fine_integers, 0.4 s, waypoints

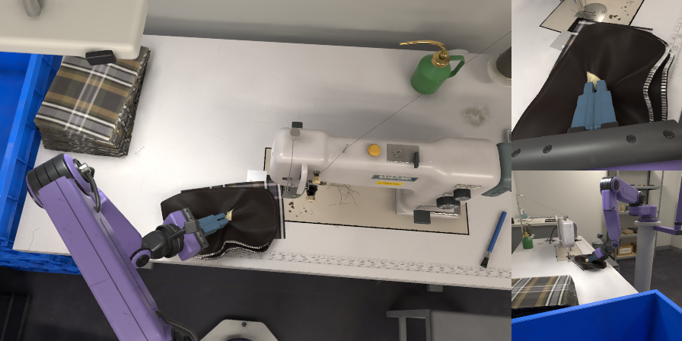R 395 43 20, 46 -66 -60, -82 -57 -1, 4. Camera 198 -70 977, 32 4 -95, 8 -100 -1
39550,4256,2040,22065,-11557,11131,358

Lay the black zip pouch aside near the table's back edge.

39523,4194,4222,22174,-11599,10939,0
